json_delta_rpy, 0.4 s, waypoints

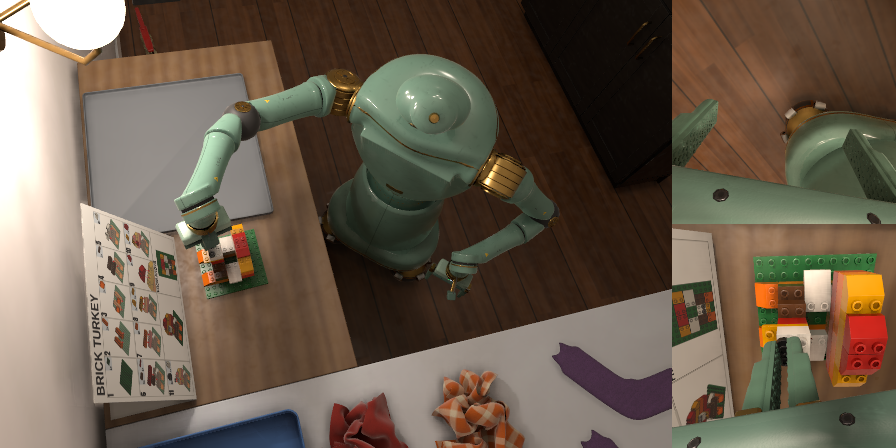R 693 -298 938, 0 0 -100, -85 53 0, 8. L 286 292 495, 1 0 -100, -1 -100 0, 110. Base. Camera 1026 95 2122, -41 -12 -90, -49 87 11

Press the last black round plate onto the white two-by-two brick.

{"right": {"position": {"x": 1.2, "y": 1.5, "z": -7.7}, "grip": 0.00}, "left": {"position": {"x": 0.0, "y": -0.1, "z": 0.0}}}
